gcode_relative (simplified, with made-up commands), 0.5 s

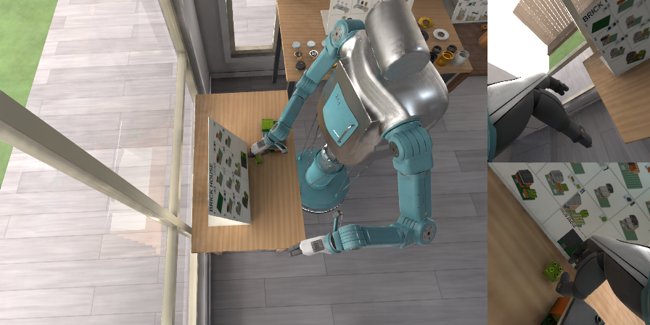R 433 -61 42, 0 -1 -100, 100 -2 0, 13, tips 18 28 106, 17 67 108, 6 44 74. L 400 439 282, 0 0 -100, -100 0 0, 96, tips 15 12 123, 21 -106 124, 4 -106 125. Base. Camera 621 463 1332, -8 -37 -93, -97 26 -2

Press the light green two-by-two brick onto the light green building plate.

T1 G91 G1 X0.3 Y0.1 Z-7.2 A-0.1 B0.1 C0.4 S12.6
